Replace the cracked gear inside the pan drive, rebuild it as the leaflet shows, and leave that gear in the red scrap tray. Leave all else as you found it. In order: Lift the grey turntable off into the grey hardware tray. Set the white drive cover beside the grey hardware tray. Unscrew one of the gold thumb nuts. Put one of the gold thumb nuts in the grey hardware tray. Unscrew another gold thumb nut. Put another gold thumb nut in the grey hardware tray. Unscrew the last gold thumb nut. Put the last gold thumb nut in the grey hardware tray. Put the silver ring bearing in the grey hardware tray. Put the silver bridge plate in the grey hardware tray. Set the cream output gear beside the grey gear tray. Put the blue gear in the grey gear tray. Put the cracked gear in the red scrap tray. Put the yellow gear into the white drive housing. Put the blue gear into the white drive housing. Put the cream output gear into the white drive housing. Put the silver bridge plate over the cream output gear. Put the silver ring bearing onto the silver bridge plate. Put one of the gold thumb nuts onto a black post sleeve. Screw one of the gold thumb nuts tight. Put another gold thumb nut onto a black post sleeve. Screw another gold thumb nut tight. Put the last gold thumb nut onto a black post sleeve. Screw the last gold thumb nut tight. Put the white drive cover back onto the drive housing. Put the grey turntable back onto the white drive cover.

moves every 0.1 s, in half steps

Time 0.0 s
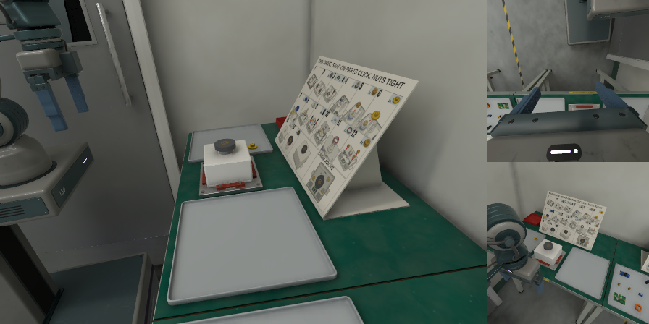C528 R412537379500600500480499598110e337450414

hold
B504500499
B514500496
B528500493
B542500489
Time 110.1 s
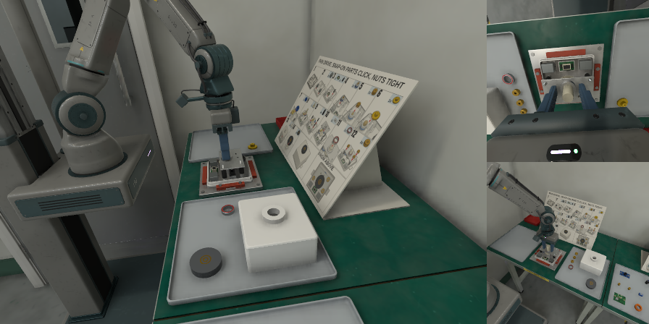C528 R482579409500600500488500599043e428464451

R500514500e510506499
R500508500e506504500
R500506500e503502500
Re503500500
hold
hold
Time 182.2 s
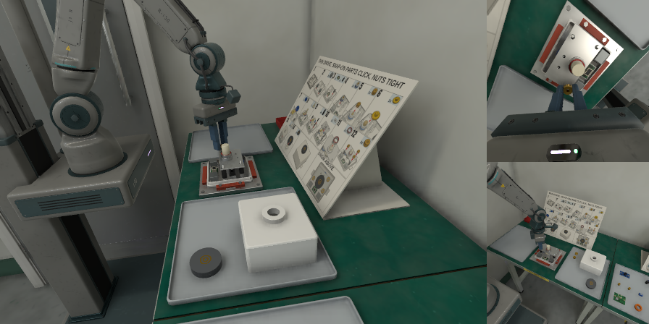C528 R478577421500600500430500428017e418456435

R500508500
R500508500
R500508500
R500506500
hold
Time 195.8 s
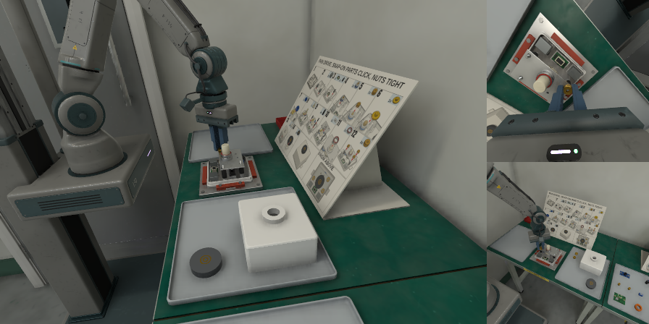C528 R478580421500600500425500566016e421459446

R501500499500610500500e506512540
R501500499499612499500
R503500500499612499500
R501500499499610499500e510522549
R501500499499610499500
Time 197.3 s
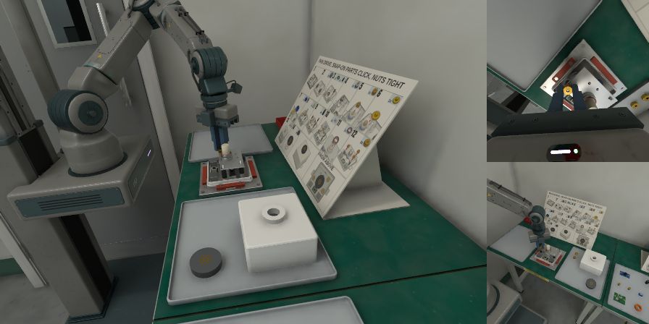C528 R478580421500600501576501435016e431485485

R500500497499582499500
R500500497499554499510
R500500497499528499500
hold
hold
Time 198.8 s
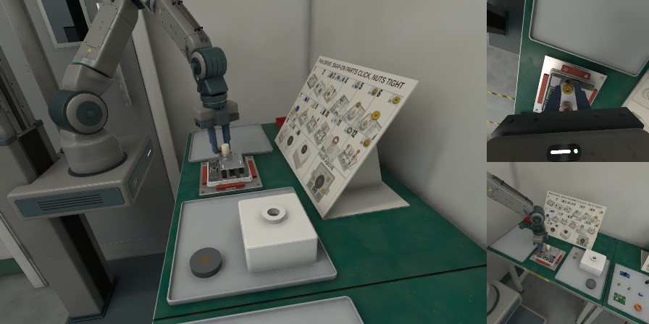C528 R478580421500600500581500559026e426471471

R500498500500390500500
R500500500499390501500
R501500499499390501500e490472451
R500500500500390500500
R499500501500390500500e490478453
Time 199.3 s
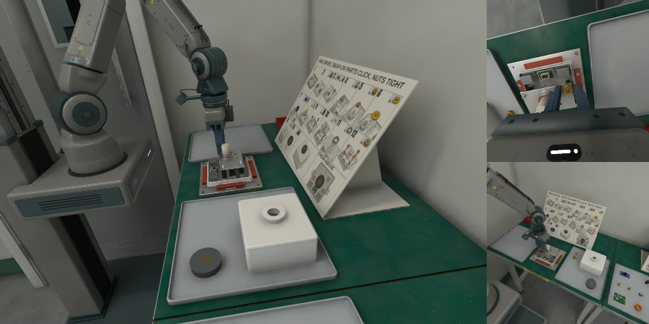C528 R478580421500600500489500599026e423462456

R499498499499390501500
R500500500499390501500
R500500500500390500500e494488460
R500500500500390500500
R500500500499388501500
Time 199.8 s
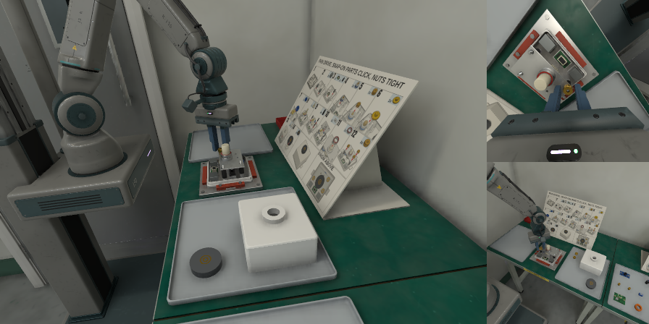C528 R478580421500600500409500541026e421458445

R501498499500390500500
R500498500500390500500e496494473
R499500501500394500500
R499502501500418500500
R499500499500446500500
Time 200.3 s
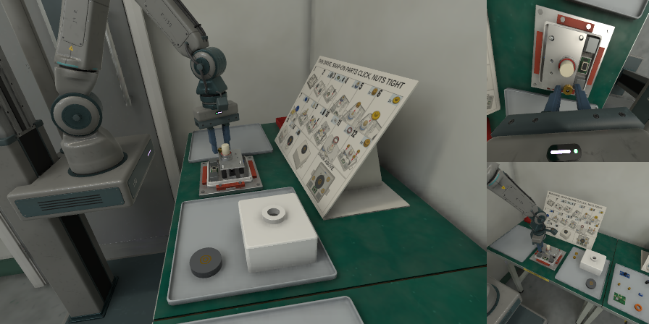C528 R478580421500600500411500454026e420457437

R500498500500474500500
hold
R501500499500500500500
R500500500500500500474
R500500500
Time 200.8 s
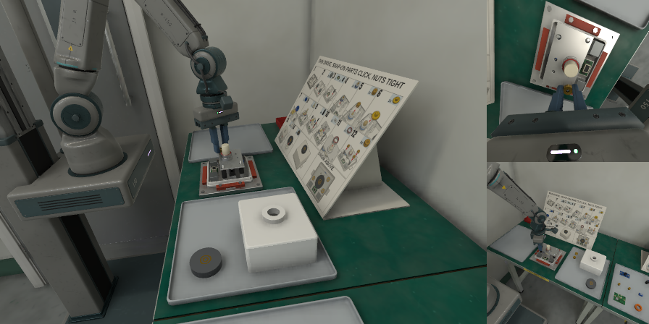C528 R478580421500600500415500448017e420457437

hold
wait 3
R500500500500544500500
R500500500500586500500e503504525
R500500500500602500500
R500500500500604500500
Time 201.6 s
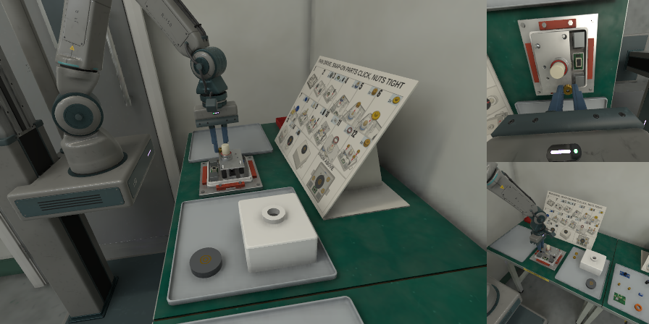C528 R478580421500600500400500496016e421457441

R500500500500604500500
R500500500501602499500e504508533
R500500500501602499500
R503500500500604500500
R501500499500604500500
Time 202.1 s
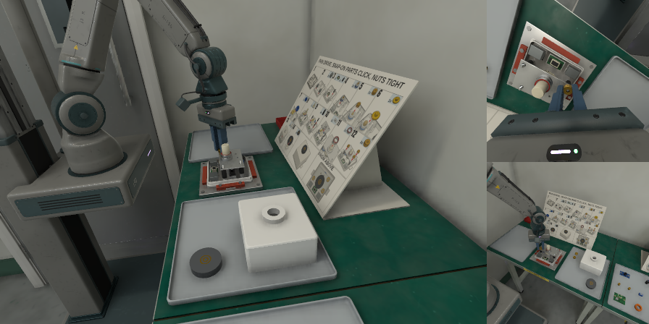C528 R478580421500600500441500581016e422460449

R501500499500602500500e506516542
R501500499500602500500
R501500499499604499500
R501500499499604499500e510524549
R503500497499602499500
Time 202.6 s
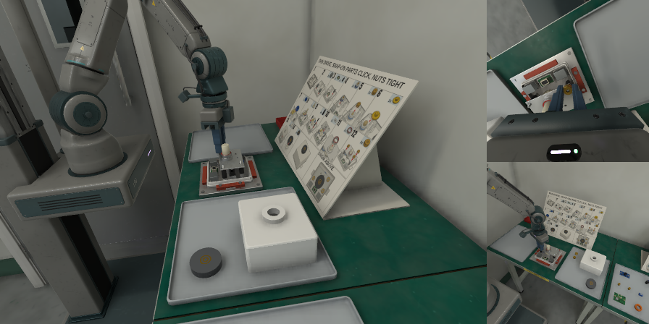C528 R478580421499600500533500594016e424465461

R503500497499602499500e513532555
R503500497499604499500
R503500497499604499500e513540552
R503500497499604499500
R503500497499602499500e514544551
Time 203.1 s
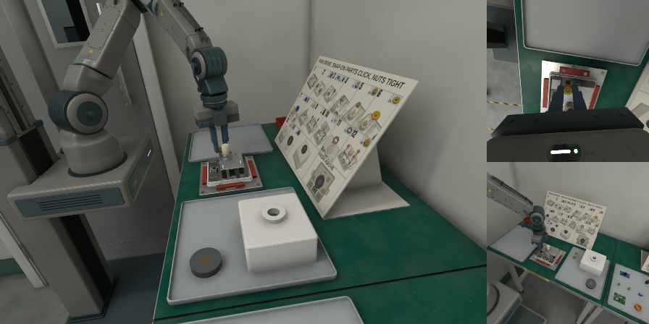C528 R478580421499600500597501526016e427474474

R501500496499602499500
R500500497499604499500
R500500497499600499500e514548542
R500500497499584499500
R500500497499566499500
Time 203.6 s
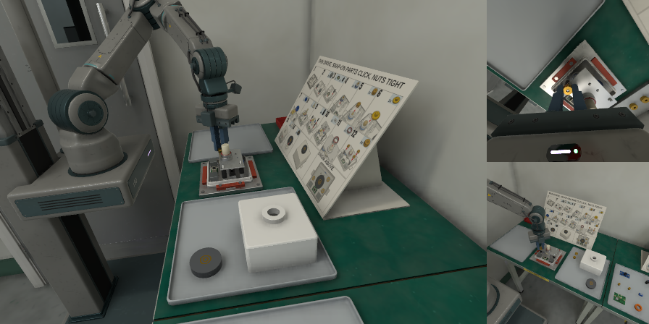C528 R478580421500600500580501439016e431486485

R500500497499548499500
R500500497499536499500
R500500497499530499500
R500500497499528499500e504518513
R500500497500528500500
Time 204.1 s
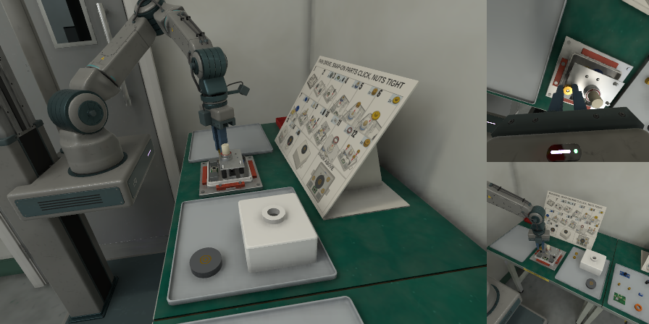C528 R478580421500600500553500415016e432490489

R500500497500530500500
R500500497500530500500
R499500499500530500500
R499500499500530500500
R499500499500528500500
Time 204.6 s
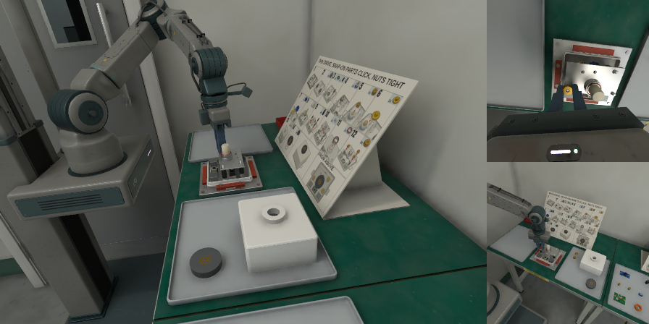C528 R479580421500600500529500404016e433493491

R499500499500522500500
R499500499500516500500
R499500499500512500500e501512507
R500500500500498500500
hold
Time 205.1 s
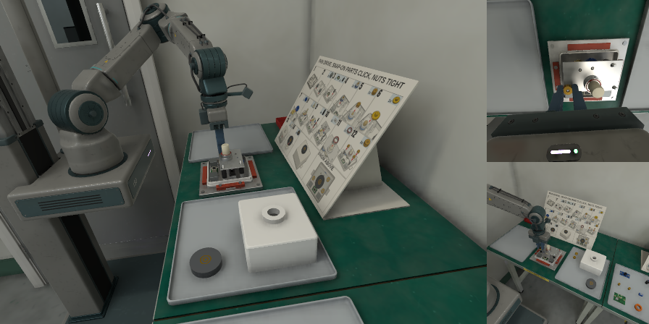C528 R479580421500600500518500402016e434495492

hold
hold
hold
R500500500500498500514
hold
hold
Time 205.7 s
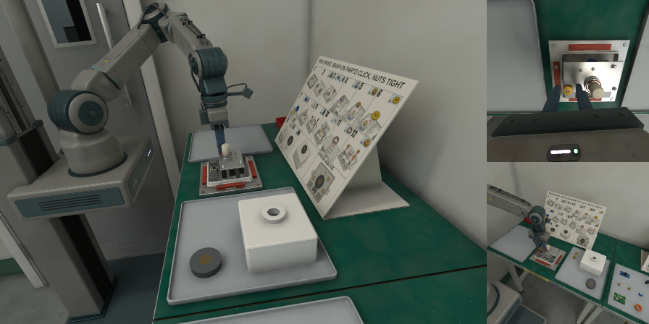C528 R479580421500600500520500402030e434495491

hold
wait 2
R499480499
R499458499
R500448500
R501450499499496499500
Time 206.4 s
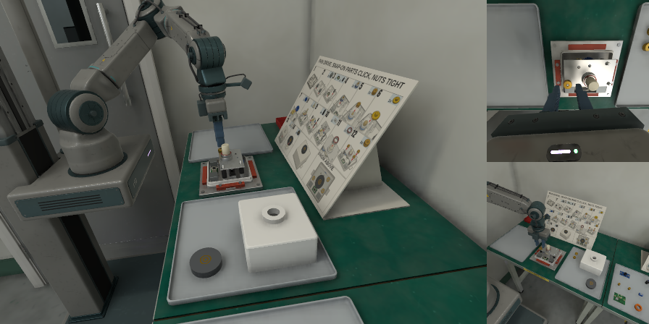C528 R478573421500600501520500402030e431492491

R507460487499476501500
R513472473499452501500
R525482452500426500500
R535486433500410500500
R541494422500404500500e544460411
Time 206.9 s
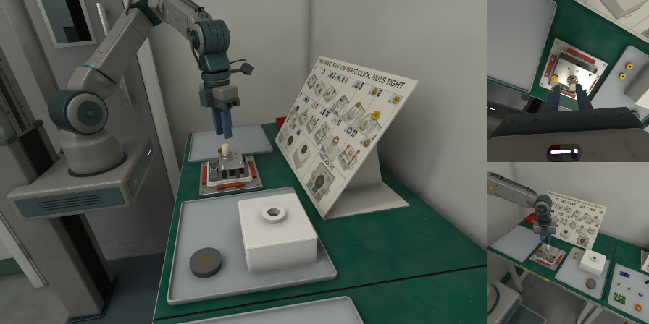C528 R484565411500600500566500425030e433481478

R542500418499402501500e547470411
R541508419499402501500e544478408
R541514419500402500500e542486409
R541522422500402500500e542496412
R541530425500402500500e542504415
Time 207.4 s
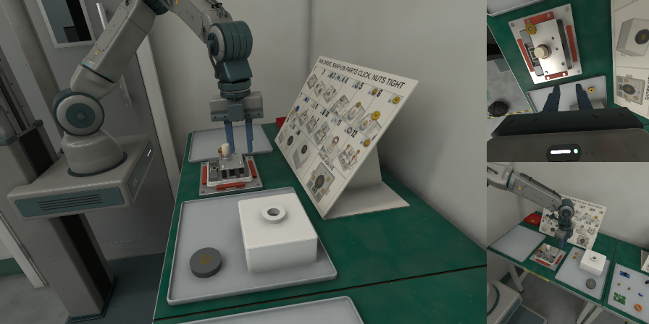C528 R495568389500600500600500507030e446476454

R537542429500402500500e542512421
R531554438500402500500e538518425
R524558453499402499500e530516436
R517556469499400499500e520512446
R508544486500400500500e508504455
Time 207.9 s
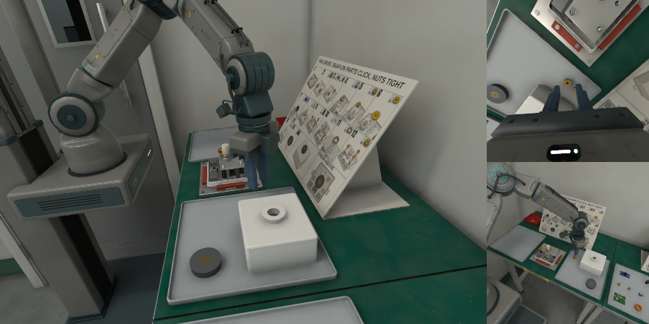C528 R503582375500600500554500584030e455480434

R504532493500404500500e500496463
R500520497499420499500e496492473
R500514500500438500500
R500508500500460500500
R500504497500480500500
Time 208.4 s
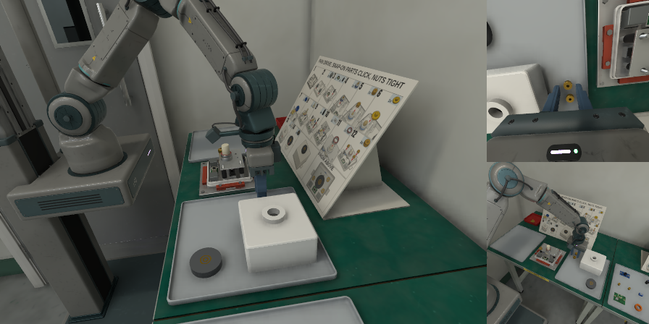C528 R503588374500600500490500599030e454479427

hold
hold
hold
R499510501
R499522501497500500500
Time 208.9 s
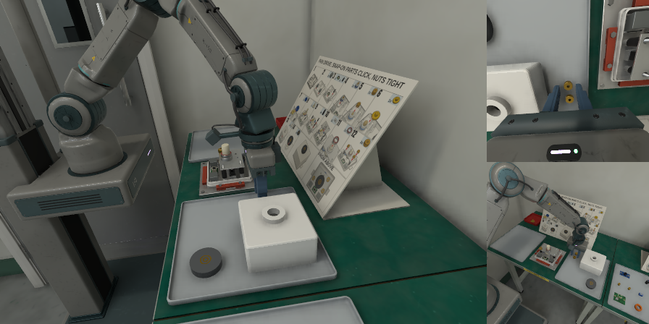C528 R503589374500600500487500599030e455480427

R500522500
R501514501
R500508500
R499506501500502500500
hold
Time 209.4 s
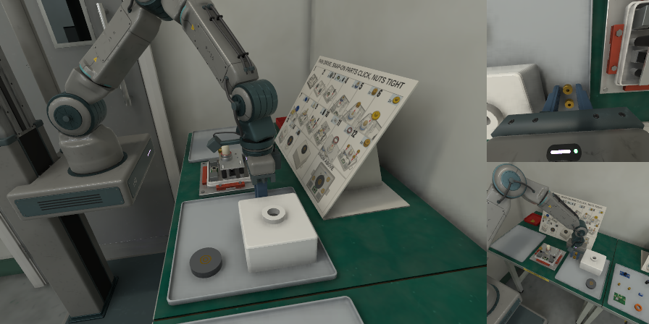C528 R503593374500600499487501599030e456481427

R500500500
R501500499500500500470
hold
hold
hold
hold
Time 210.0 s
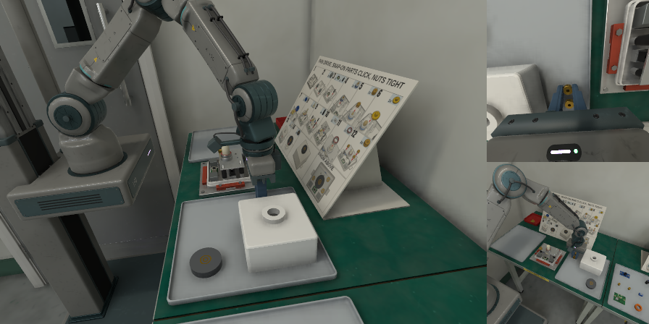C528 R503593374500600499488501599016e456481427

hold
R499486499
R499472501500496500500
R497450506500474500500
R496436513500448500500
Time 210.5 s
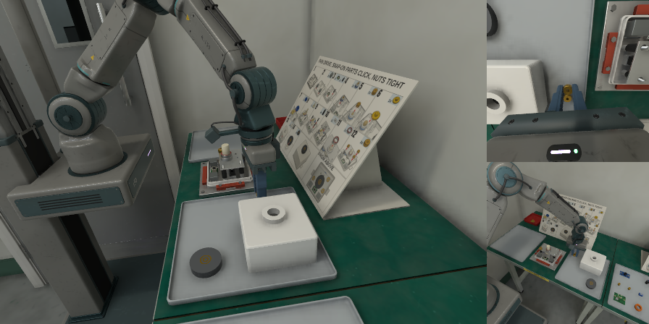C528 R503585375500600499474501597016e453478427

R490432527501424501500e449454503
R482440541501406501500e442452504
R479454558500400500500
R473466569500398500500
R469482576499398501500
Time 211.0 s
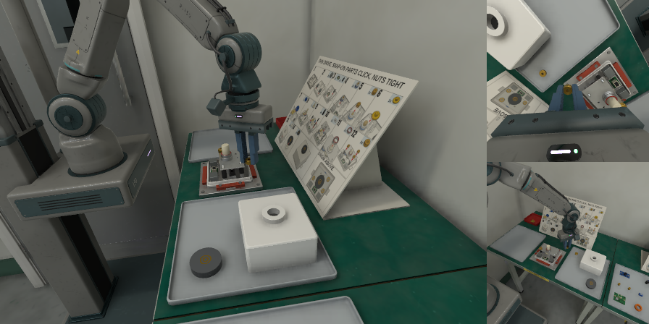C528 R497572389501600500409501540016e437465427

R469496576499398501500
R476510564501398501500
R483516545501402501500
R490518524500416500500e496496496
R496516510500434500500
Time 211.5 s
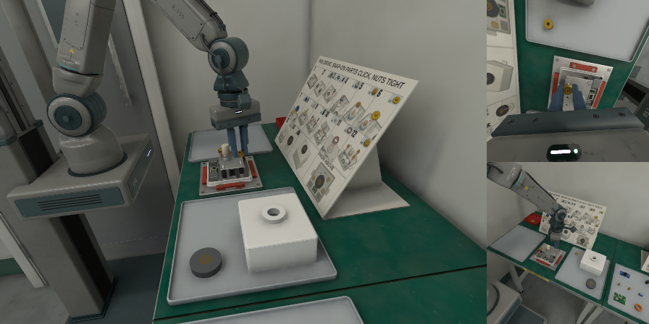C528 R492575402500600500410500456016e429460427

R500512503500460500500
R500508497500482500500
R499502499500494500500
R500500500500498500500
hold
hold
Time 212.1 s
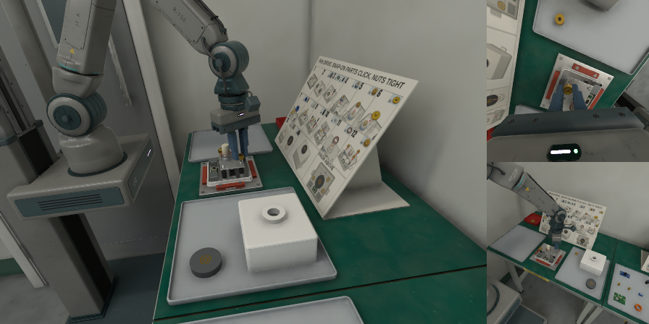C528 R492576402500600500417500444016e430460425

R500502500
R500504500
R500506500
R500506500
R500508500
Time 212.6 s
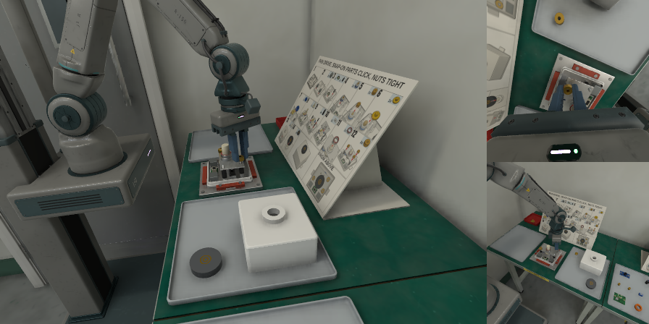C528 R492578402500600500417500444016e430461425

R500508500
R500506500
R500504500
R500504500
hold
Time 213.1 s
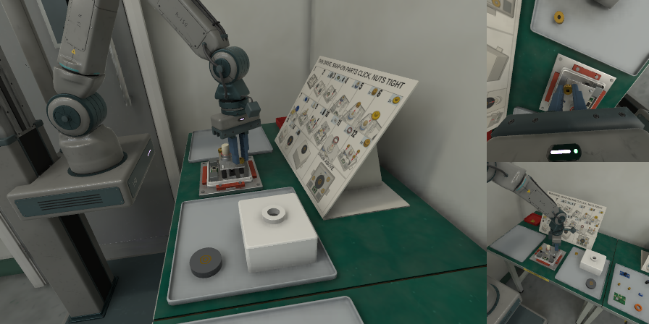C528 R492579402500600500417501444016e431461425

hold
R500500500500544500500
R500500500500590500500
R500500500500606500500
R500500500500606500500
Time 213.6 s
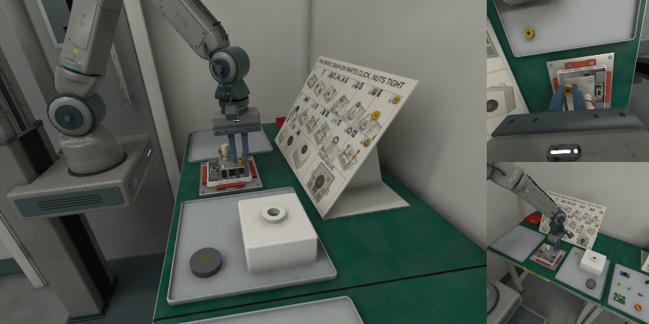C528 R492579402500600500400500503016e432462429

R500500500500606500500e510508535
R500500500501608499500
R500500500501608499500
R500500500500606500500
R500500500500606500500e511514537
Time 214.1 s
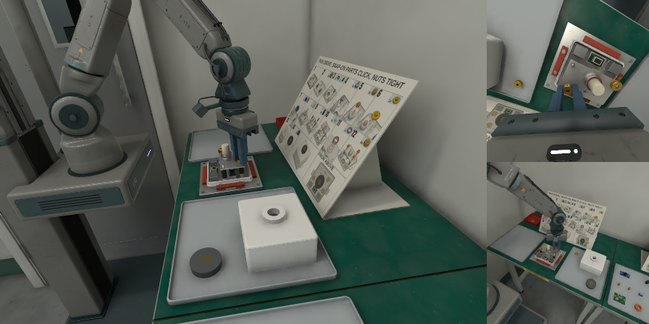C528 R492579402500600500449500586016e435464437

R500500500501606499500
R500500500501606499500
R501500499501606499500e516518541
R501500499500608500500
R501500499500608500500
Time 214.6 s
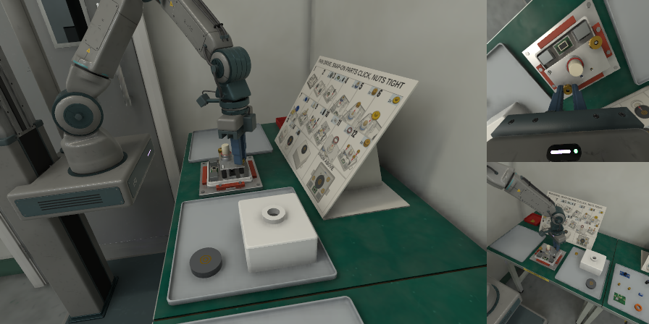C528 R492579402500600500546500589016e439469448

R501500499499606499500
R501500499499606499500
R501500499500608500500e517532545
R501500499500608500500
R501500499499606499500
